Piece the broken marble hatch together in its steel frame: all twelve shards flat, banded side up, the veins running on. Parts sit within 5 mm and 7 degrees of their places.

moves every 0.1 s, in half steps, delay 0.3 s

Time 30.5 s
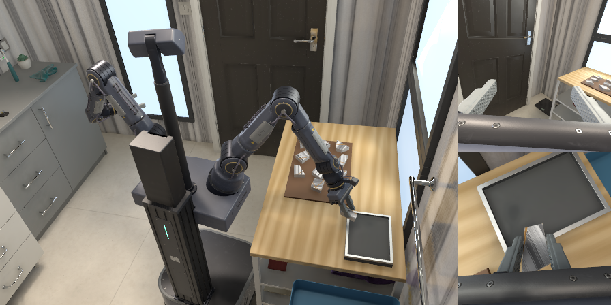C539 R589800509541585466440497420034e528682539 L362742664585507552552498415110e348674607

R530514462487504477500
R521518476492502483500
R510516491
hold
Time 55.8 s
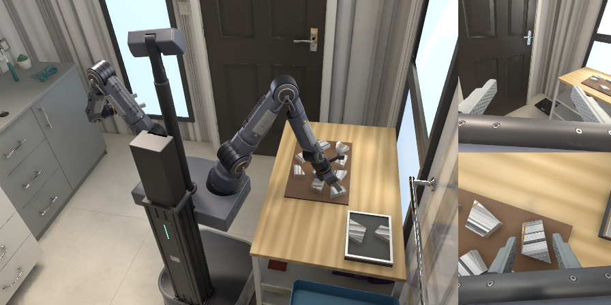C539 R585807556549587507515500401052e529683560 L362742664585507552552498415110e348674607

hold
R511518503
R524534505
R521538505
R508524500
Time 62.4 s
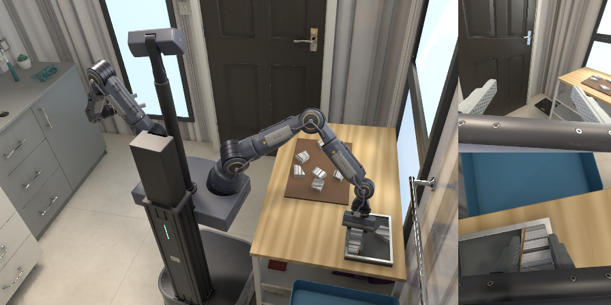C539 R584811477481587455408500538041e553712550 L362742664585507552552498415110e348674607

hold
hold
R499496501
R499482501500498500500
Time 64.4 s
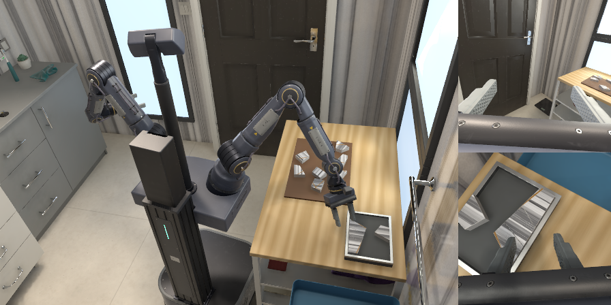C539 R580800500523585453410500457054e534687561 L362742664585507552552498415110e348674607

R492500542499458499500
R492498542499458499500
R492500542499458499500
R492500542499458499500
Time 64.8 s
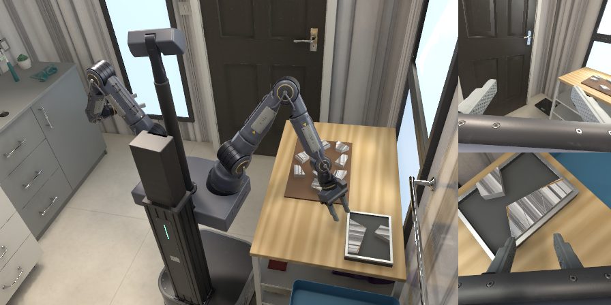C539 R578800509536584460426500433054e530684563 L362742664585507552552498415110e348674607

R491500541499458499500e485488489
R491498543499458499500e485486484
R491498541500460497500e489488485
R491500543501460499500e492492488
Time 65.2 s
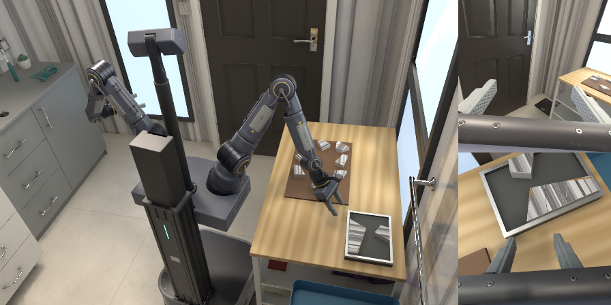C539 R577800517547584472449500414054e527682563 L362742664585507552552498415110e348674607

R489502542500458500500e494494487
R491500543499458499500e494494484
R491498543500458497500e497494484
R489498542501458499500
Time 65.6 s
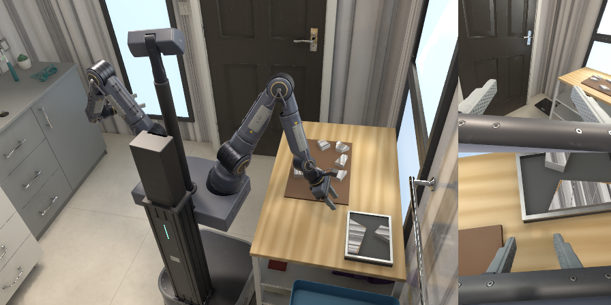C539 R575800526554583486476500403054e525680561 L362742664585507552552498415110e348674607

R489500542501458499500
R491500541500460497500
R489500542500460497500
R488500543501458499500
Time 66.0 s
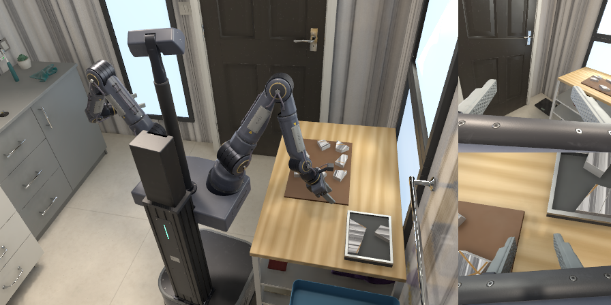C539 R573800535557582503506500400054e524679558 L362742664585507552552498415110e348674607

R489500542501458499500
R491498541501458499500
R489498542501458499500
R488500543501458499500
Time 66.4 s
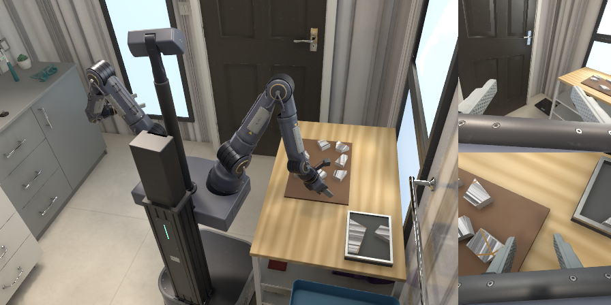C539 R571800544555581520535500406054e525679556 L362742664585507552552498415110e348674607

R489500542501458499500
R488500540501460499500
R487500542501458499500
R487500542501458499500
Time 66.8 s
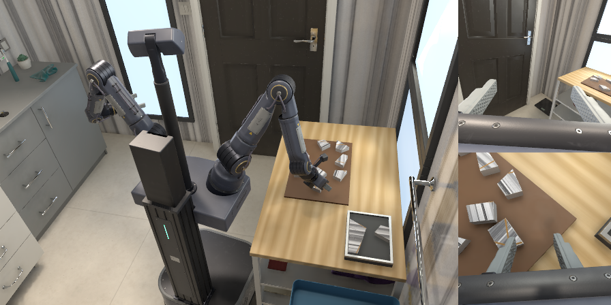C539 R569800553547581536561500421054e526680556 L362742664585507552552498415110e348674607

R488504540501458499500
R488514538501462499500
R491526532501468499500
R495532521501480499500
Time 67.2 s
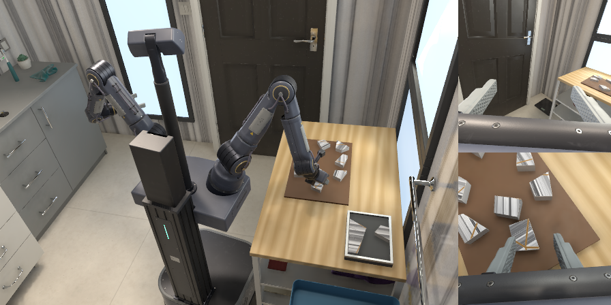C539 R566800563533580550583500445054e528681557 L362742664585507552552498415110e348674607

R497532508500490500500
R499522501
hold
hold
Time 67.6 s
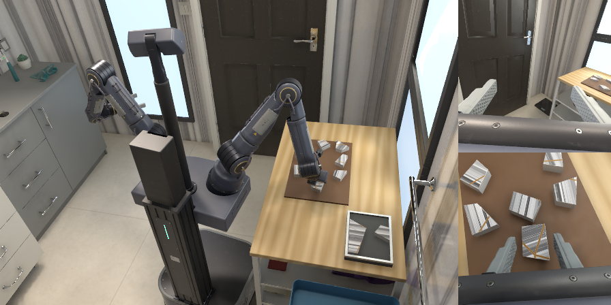C539 R565806566527580554590500456054e534687561 L362742664585507552552498415110e348674607

hold
hold
hold
R500500497
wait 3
R504516513
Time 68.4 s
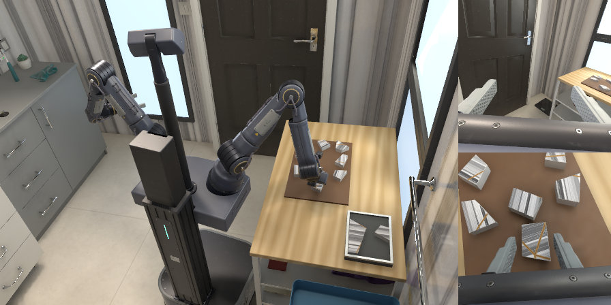C539 R565807566527580554590500456054e535688561 L362742664585507552552498415110e348674607

R509530524503500500500
R508532520
R503520506
hold
R500502500
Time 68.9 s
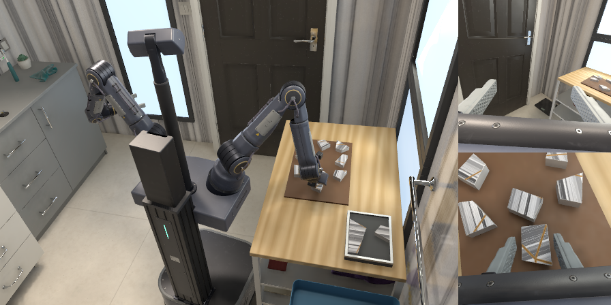C539 R566811569527579555590500456054e539693564 L362742664585507552552498415110e348674607

hold
R501500499500498500460
R500500497500498500460
R499500499500500500460
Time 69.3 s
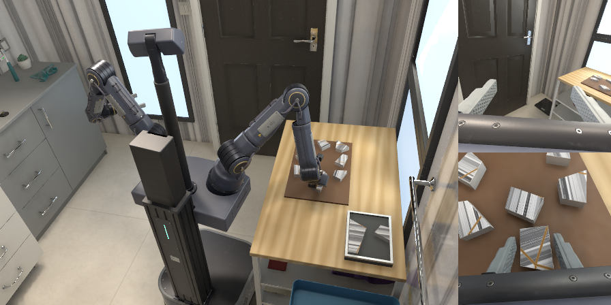C539 R567813570527579555590500456054e540694564 L362742664585507552552498415110e348674607

R499498499500500500460
R499498499500500500490
R500498500500500500490
R500490500500500500490
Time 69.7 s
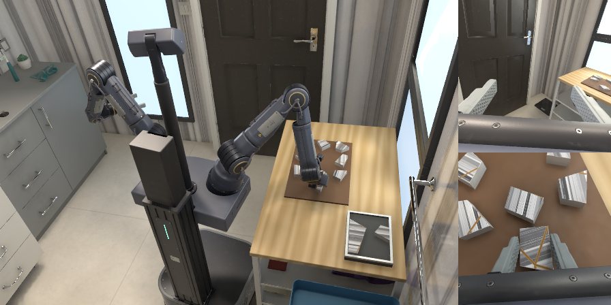C539 R567813570526579555590500457045e540694564 L362742664585507552552498415110e348674607

R499472499
R502450493500506500500e458456489
R504434486500514500500
R510438478500524500500
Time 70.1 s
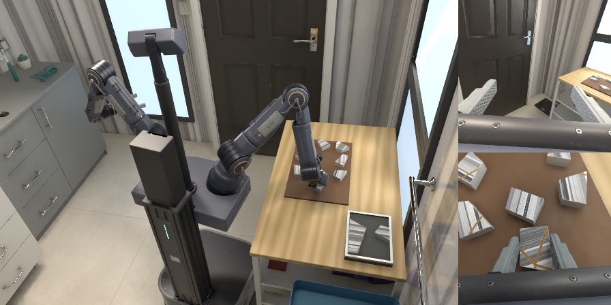C539 R567811570526579555590500457045e538692564 L362742664585507552552498415110e348674607

R516458467500534500500
R517482463500540500500
R519494461500542500500
R519498461500542500500
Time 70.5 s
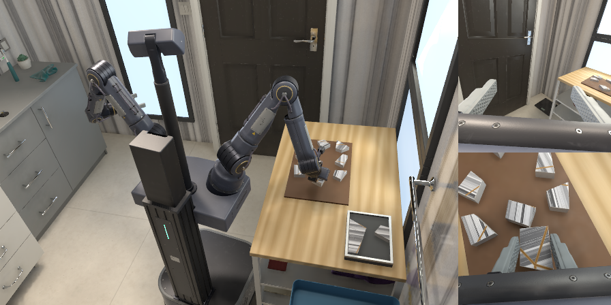C539 R569800565535579550582500443045e527682559 L362742664585507552552498415110e348674607

R518498460500542500500
R518498460500542500500
R518498460500542500500
R518500460500542500500
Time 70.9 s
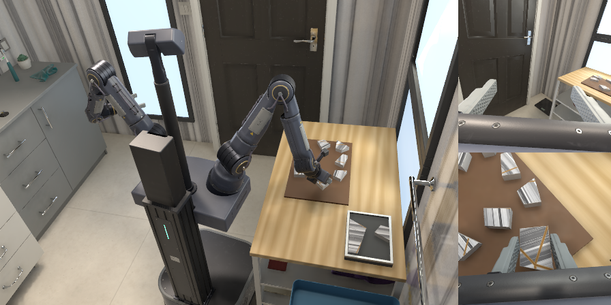C539 R573799557549579536559500419045e526680557 L362742664585507552552498415110e348674607

R518498460500542500500
R518498460500542500500
R516498461500542500500
R516500461500542500500
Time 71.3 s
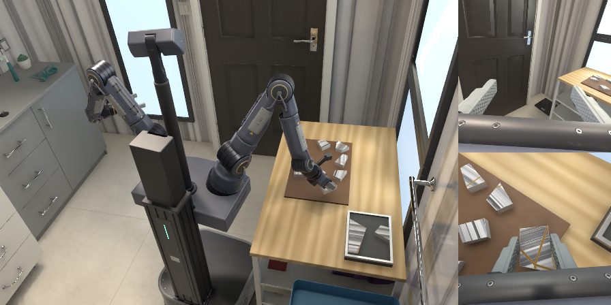C539 R576799549557580522536500407045e525680558 L362742664585507552552498415110e348674607

R518500460499542499500
R518498460499542499500
R518498460500540500500
R516498461500540500500
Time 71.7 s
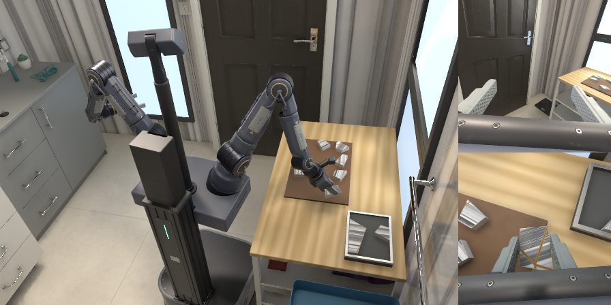C539 R580799542560580504507500400045e525680562 L362742664585507552552498415110e348674607

R516498458500542500500
R515498460500542500500
R515498460500542500500
R515498460500542500500
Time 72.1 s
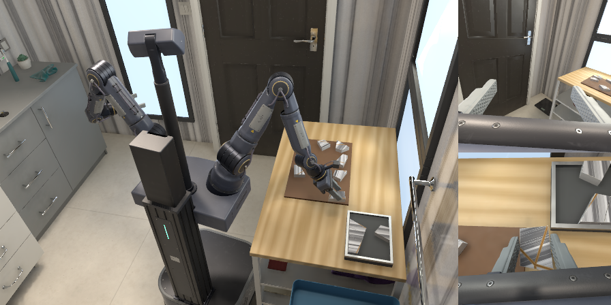C539 R583799533559580486478500403045e526682567 L362742664585507552552498415110e348674607

R515498462499542499500
R516498461499542499500
R516500461500542500500
R515500460500542500500
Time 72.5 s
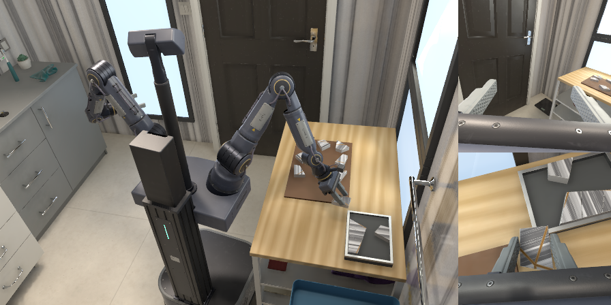C539 R586799525552579469450500414045e528686573 L362742664585507552552498415110e348674607

R512498460500542500500
R513498461500542500500
R513498461500540500500
R513498461500542500500
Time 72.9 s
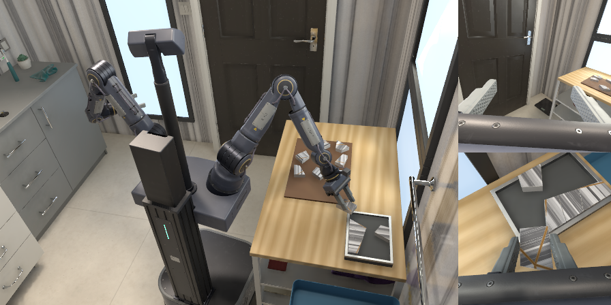C539 R589799518541579455426500432045e531691578 L362742664585507552552498415110e348674607

R513498461500542500500
R513498461499542499500
R513498461499540499500e531542504
R513498461500540500500e534544499
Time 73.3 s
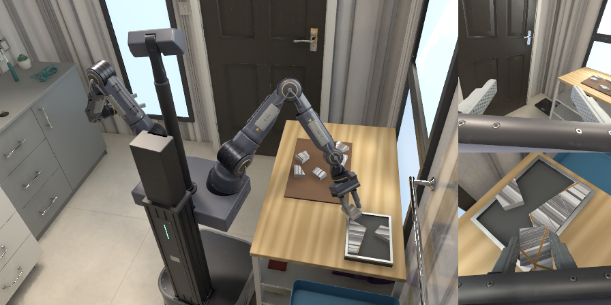C539 R592799510526580445410500457045e537697580 L362742664585507552552498415110e348674607

R513498464500540500500
R513498464500542500500
R513498461500542500500
R513498461501540499500
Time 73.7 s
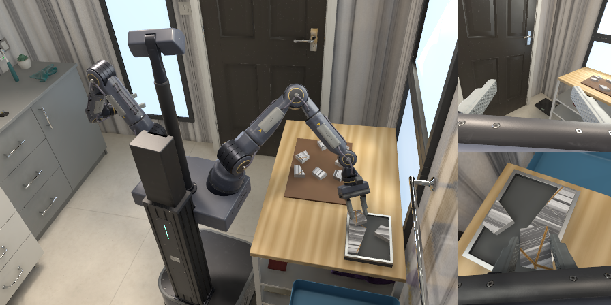C539 R595799501507579439401500489045e543706580 L362742664585507552552498414110e348674607

R512498462500540497500
R512498465500542500500
R513500464500542500500
R513502464500540500500
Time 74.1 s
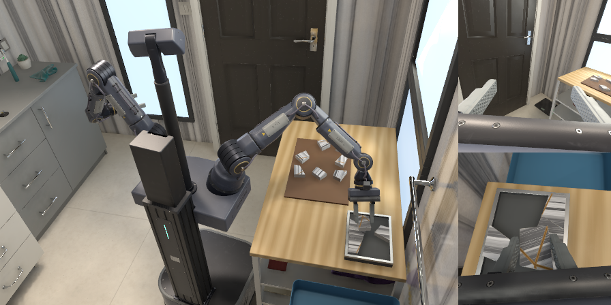C539 R598799495492579440401500514045e550715574 L362742664585507552552498414110e348674607

R511506468500534500500
R508512476500528500500
R505518485500518500500
R500518492500510500500
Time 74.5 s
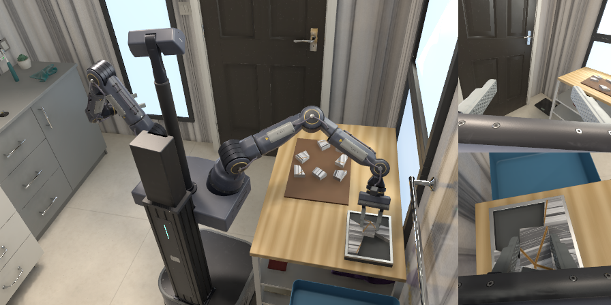C539 R601800488474579445409500542045e557725564 L362742664585507552552498414110e348674607

hold
hold
hold
hold
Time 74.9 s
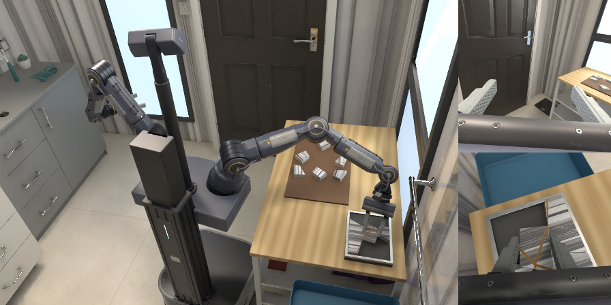C539 R601804486469579447413500550045e559731559 L363742664585507552552498415110e348674607

hold
hold
R499496499
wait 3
R497506500
R497516500
R497520500
R499516501
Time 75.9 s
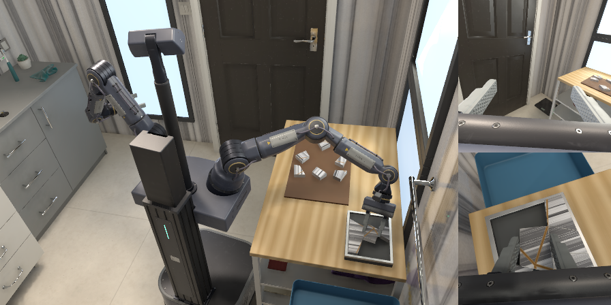C539 R601803485470579447413500550045e559730559 L363742664585507552552498415110e348674607

R500514503
R498512504
hold
R499500501
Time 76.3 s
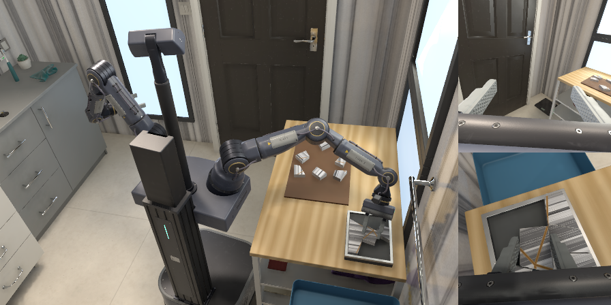C539 R601808486469579447413500550045e559733559 L362742664585507552552498415110e348674607

hold
hold
R499498499500500500510
R499498499500500500506
hold
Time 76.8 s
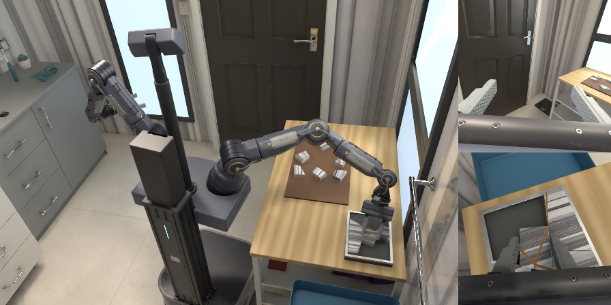C539 R601809486469579447413500550045e559733559 L363742664585507552552498415110e348674607

R497498500
R497496500
R498482504e497492508
R499464511500496500533e492480521
R499456541500486500500
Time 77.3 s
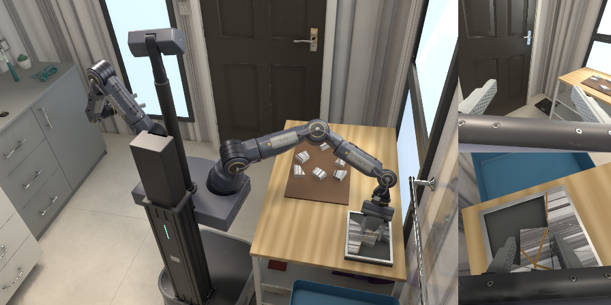C539 R601809486469579447413500550051e559733559 L362742664585507552552498415110e348674607

R498458572499476499500
R499472600499470499500
R499484615499464501500
R498494620497462503500e450466594
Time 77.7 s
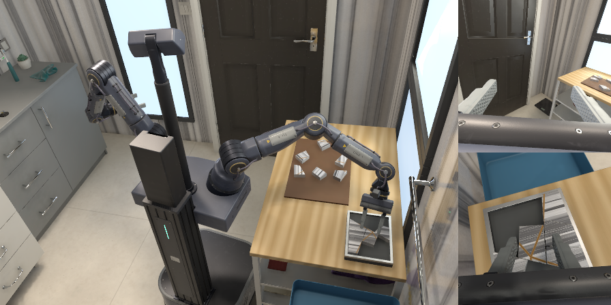C539 R601802494474579445409500542062e556726568 L362742664585507552552498415110e348674607

R499496617497462500500e448472588
R500498622497462500500e444476584
R500498619499464501500e443478571
R500500619499464501500e443482565
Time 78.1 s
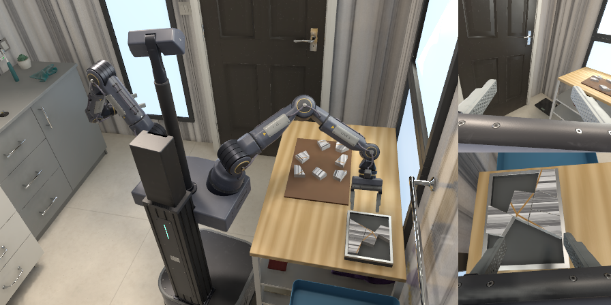C539 R601799518490578439401500517084e546717587 L362742664585507552552498415110e348674607

R499500617500464500500e442486561
R499500617499462499500
R499498617499462499500
R501498620497462500500
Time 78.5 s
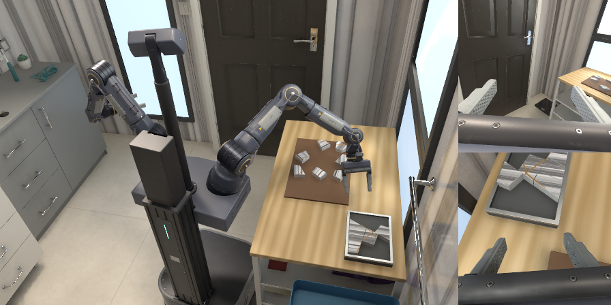C539 R602799543506577437400500490084e534713601 L362742664585507552552498415110e348674607

R500500619499464501500
R500500622500462500500
R500500625500462500500e449504536
R500500625499462499500
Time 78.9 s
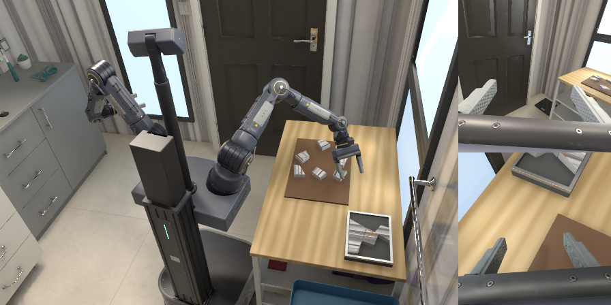C539 R602799567523576440407500465084e523712610 L362742664585507552552498415110e348674607

R501504618499464499500
R499514609499464499500
R500526595499470499500
R500532562500480500500
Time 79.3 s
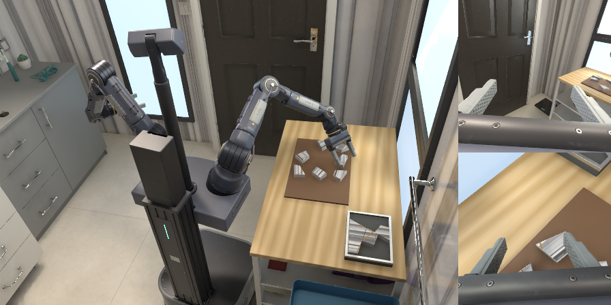C539 R602800593539576447419500441084e513713617 L362742664585507552552497415110e348674607

R500534527
R500522506501496499500
R500510500
hold
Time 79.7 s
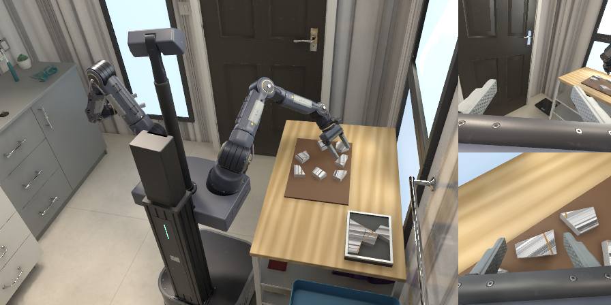C539 R602806607546575453429500429084e511718620 L362742664585507552552497415110e348674607

hold
hold
hold
hold
R500500497
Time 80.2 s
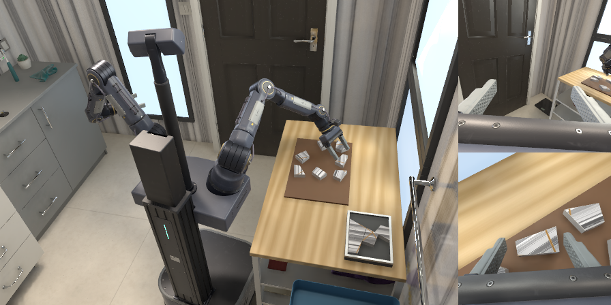C539 R602807607547575454430500429084e511719621 L362742664585507552552497415110e348674607

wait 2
R511516485
R518532475e521528502
R517534480
R505522493500500500500
R500510497
hold
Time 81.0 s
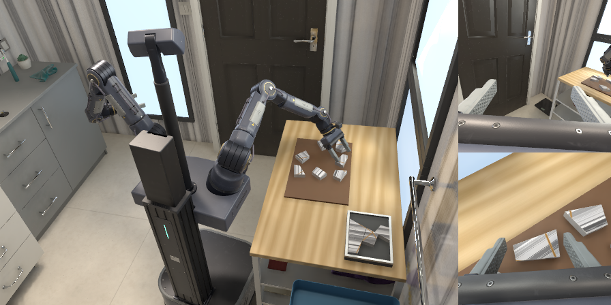C539 R605812604547575454430500429084e514722621 L362742664585507552552498415110e348674607

hold
R500498500500500500460
R500498500500500500460
R500500500500500500460
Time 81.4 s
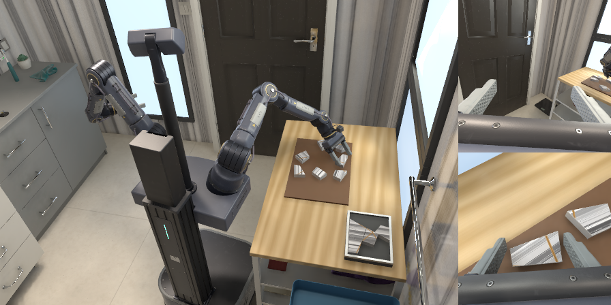C539 R605813603547575454430500429084e514723621 L362742664585507552552497415110e348674607

R499500499
R499500499500500500490
R499500499501500501490
R500496497501500501490
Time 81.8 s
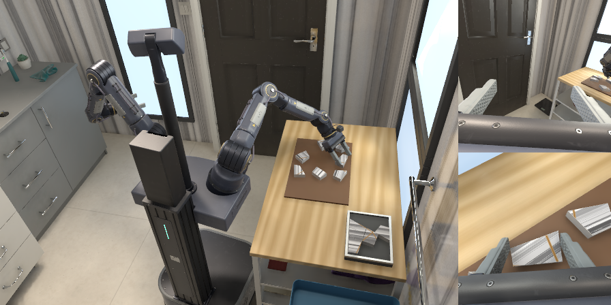C539 R605813604547575453430500429074e514724621 L362742664585507552552498415110e348674607

R500482497
R500464494
R501442480499492499500
R503430459499482499500
R503444435500472500500
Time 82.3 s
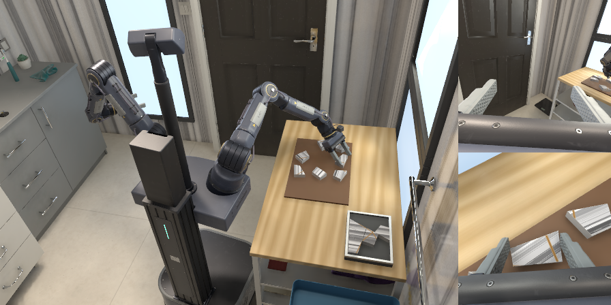C539 R605811604547576454430500429074e514721620 L362742664585507552552498415110e348674607

R504468415500464500500
R503488408500460500500
R503496405500458500500
R502500407500458500500
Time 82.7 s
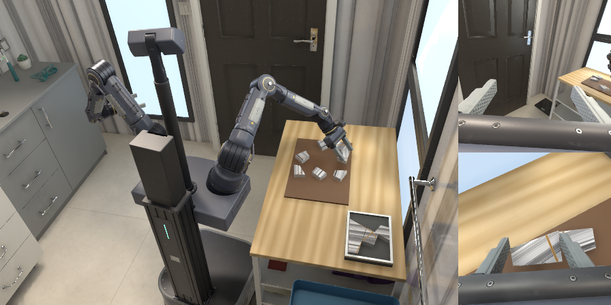C539 R605800594553575461441500420074e512706613 L362742664585507552552498414110e348674607

R502500407500458500500
R503498405500458500500
R503498408500458500500e558462388
R504498410500460500500e557466375
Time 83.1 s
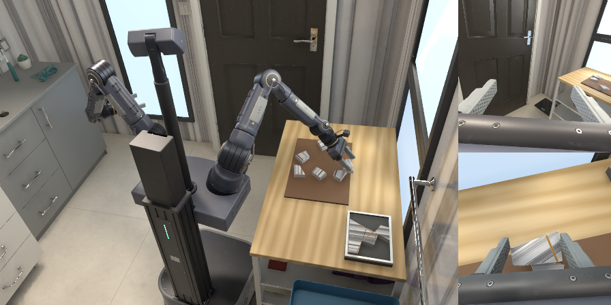C539 R606800575562575478467500406074e520696600 L362742664585507552552498414110e348674607

R504498410500460500500e550474371
R503496408500458500500e543486377
R500498405500458500500
R500496408500458500500
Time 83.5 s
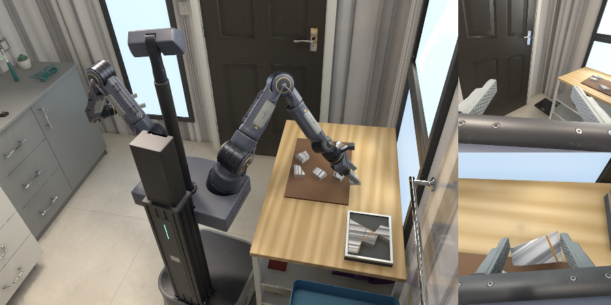C539 R606800557566575497496500400074e531689576 L362742664585507552552498414110e348674607

R500498408500458500500
R499500406500458500500
R499502409500458500500
R500500408499458501500
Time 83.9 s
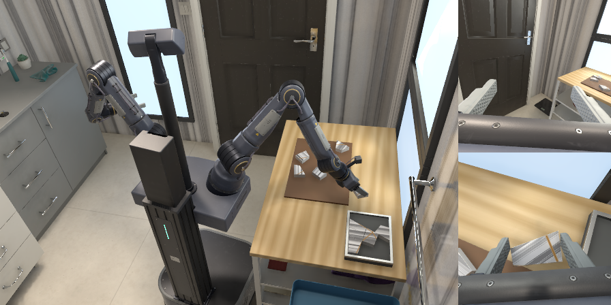C539 R607799539564575517526500403074e538691557 L362742664585507551552498414110e348674607

R500500408499458501500
R500504416500462500500
R498508429501468499500
R498516450500478500500
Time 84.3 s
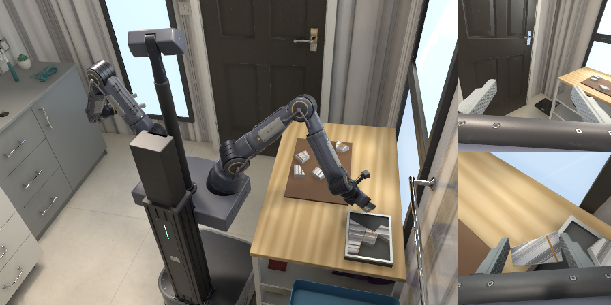C539 R607800520555576535553500415074e547701545 L362742664585507551552498414110e348674607

R497518470499486499500
R501514489
R499504496
hold
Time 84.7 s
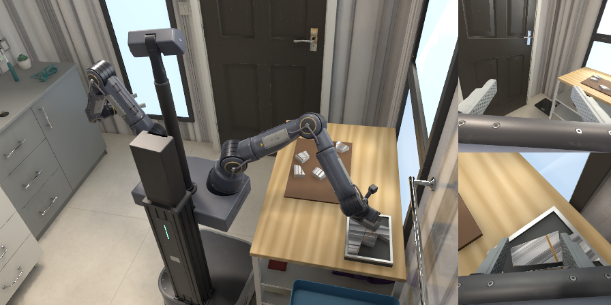C539 R607802507547576545569500428074e552711536 L362742664585507552552498414110e348674607

hold
hold
hold
R500496503
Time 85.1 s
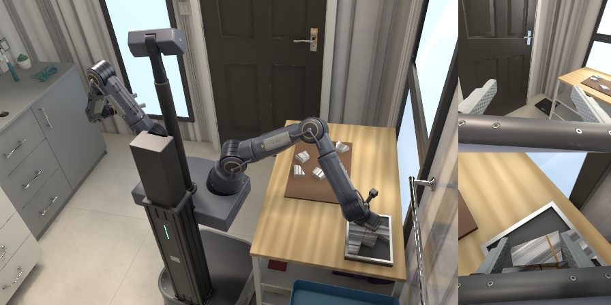C539 R607804506547575546570500429074e552712535 L362742664585507552552498415110e348674607

hold
R499498501
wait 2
R499506501
R500516503
R499520501
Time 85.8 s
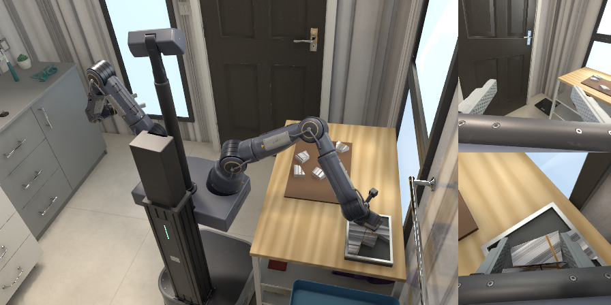C539 R607803506547575546570500429074e552712535 L362742664585507552552498415110e348674607

R499516499
R499514496
R499512496
hold
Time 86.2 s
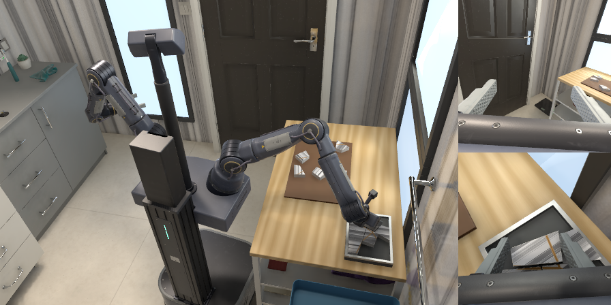C539 R607807506547575546570500429074e553714535 L362742664585507552552498415110e348674607

hold
hold
R499500501501500501510
R499500501501500501506
